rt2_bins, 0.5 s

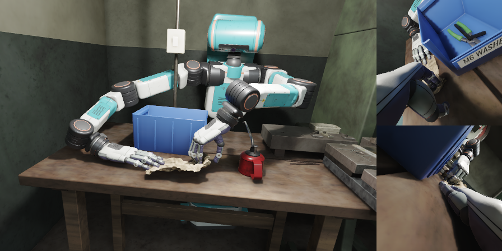R 566 -398 666, 10 41 -91, 18 89 42, 26, tips 56 104 74, 27 141 92, 4 150 96, -18 141 92, -39 120 81. L 590 -180 740, -1 14 -99, 6 99 13, 37, tips 15 -23 122, 21 -72 123, 4 -78 124, -13 -72 120, -28 -74 108. Camera 1205 -301 1036, -95 9 -29, 7 100 5

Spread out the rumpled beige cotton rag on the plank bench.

0 128 128 128 128 128 128 224 129 128 128 129 129 128 128 128 129 129 128 129 128 128 128 130 138 129 128 128 129 171 128 128 128 129 128 129 128 133 127 128 128 128 128 128 128
